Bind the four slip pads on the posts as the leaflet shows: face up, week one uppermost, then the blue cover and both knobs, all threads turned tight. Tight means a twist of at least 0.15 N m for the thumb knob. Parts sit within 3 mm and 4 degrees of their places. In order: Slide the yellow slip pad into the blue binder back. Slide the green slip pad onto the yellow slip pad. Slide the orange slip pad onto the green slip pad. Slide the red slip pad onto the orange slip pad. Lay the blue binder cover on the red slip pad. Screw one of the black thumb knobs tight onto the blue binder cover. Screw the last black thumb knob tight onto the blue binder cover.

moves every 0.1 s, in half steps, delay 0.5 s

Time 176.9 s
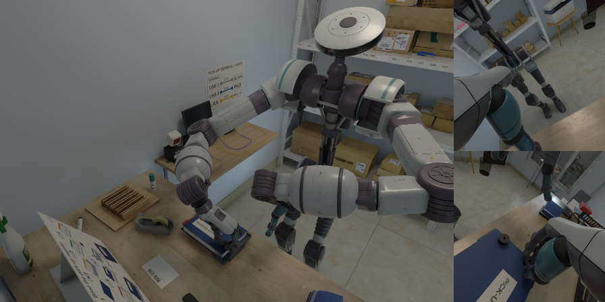C532 R501708428500600501581501442014t516542652i534575654m509577654e473660553 L554689437500600501435501424119t521538637i530348637m506347639e633610384

R503500500499556501500
R501500501499536501500t516525490m500491495
R500500500499518501500
Rt518524491i496487495m500489495
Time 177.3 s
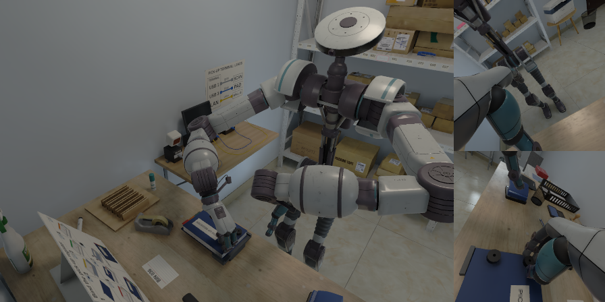C532 R501708429500600501527501404011t515544652i534577654m508574653e473662564 L554689437500600501435501424119t521538637i530348637m506347639e633610384

hold
Rt519526490i496486495
Rt515520494i497489497m500491497
Rt505507499i499496499m500497499
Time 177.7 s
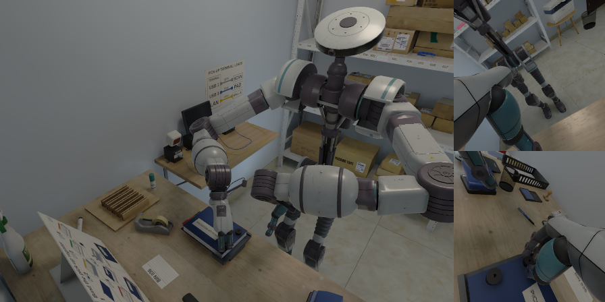C532 R501708429501600500500500400011t513544651i535575654m508575653e474666566 L554689437500600501435501424119t521538637i530348637m506347639e633610384

R500500500501498501500t499500500i500500499m499500500
R500500500501494501500t500500499i500501500
R500500500500494500500t500500499m500501500
Rt501500500i500501500
R500496500t501498500i500503500m501503500
R499474501500498500500t504492501i499507500m501508500
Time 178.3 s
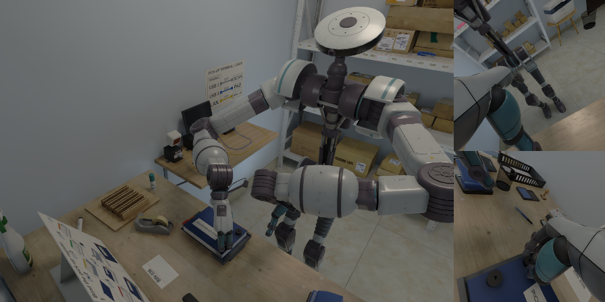C532 R501708429500600500500500400014t513542652i535576654m508576654e474665566 L554689437500600501435501424119t521538637i530348637m506347639e633610384

R497450506500492500500t506488501i499511500m501512500e483470500
R495432523500476500500t506491501i499506500m500508500
R490426541500458500500t504496501m500502501
R485422550501448499500
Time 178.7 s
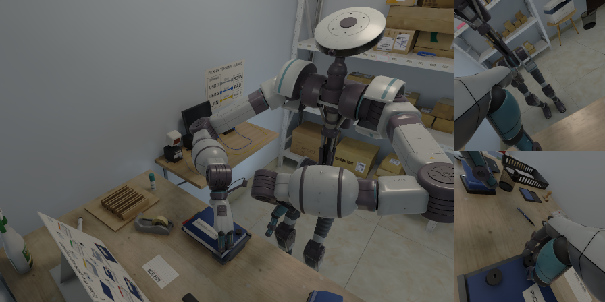C532 R501708429500600500503500400018t513540652i535579654m508578654e474665566 L554689437501600501435501424119t521538637i530348637m506347639e633610384

R485424550501448499500t501500500m500498500
R488436541500456497500t501500500
R492454528501466496500
R494476514503480497500
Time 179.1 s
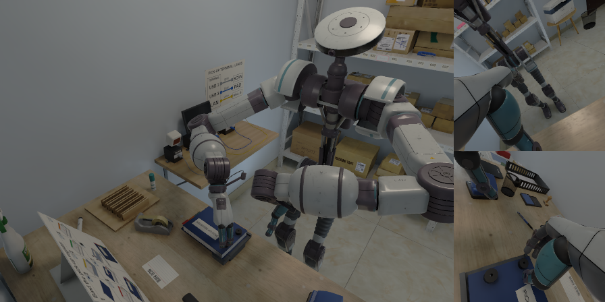C532 R500695433499600499520500402038t520530653i534587654m509588654e470657569 L554689437500600501435501424119t521538637i530348637m506347639e633610384

R499492504
hold
hold
hold
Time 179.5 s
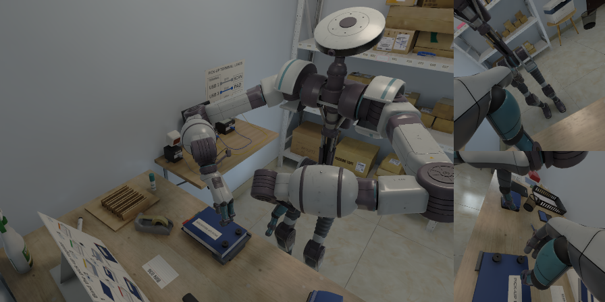C532 R497681442500600499550499413037t521529653i534587654m509586654e466649573 L554689437501600501435501424119t521538637i530348637m506347639e633610384

hold
hold
hold
hold
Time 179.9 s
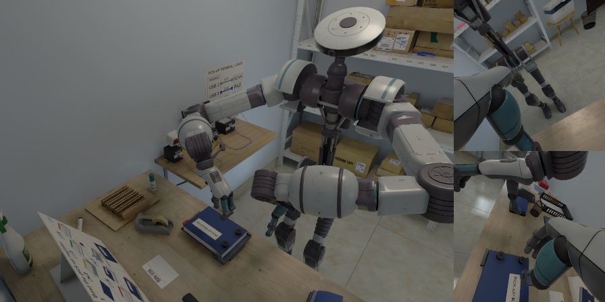C532 R497680443500600500553500415037t521529653i534587654m509586654e466648572 L554689437501600501435501424119t521538637i530348637m506347639e633610384

hold
hold
hold
hold
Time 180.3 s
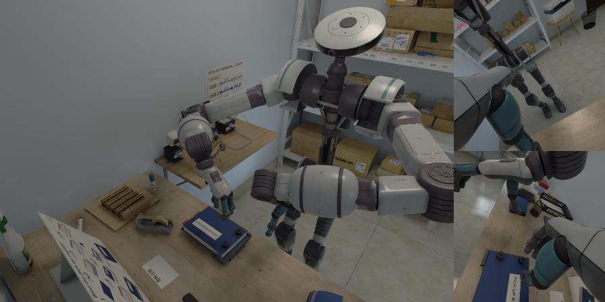C532 R497680443500600500553500415037t521529653i534587654m509586654e466648572 L554689437500600501435501424119t521538637i530348637m506347639e633610384

hold
hold
hold
hold
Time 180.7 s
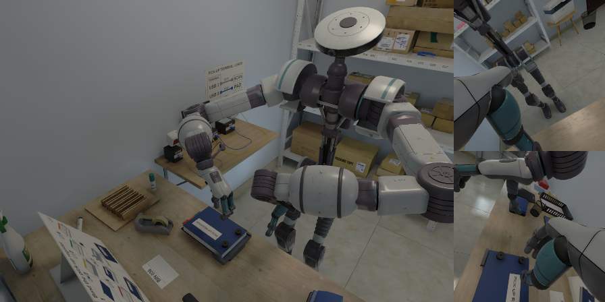C532 R497680443500600500553500415037t521529653i534587654m509586654e466648572 L554689437500600501435501424119t521538637i530348637m506347639e633610384

done
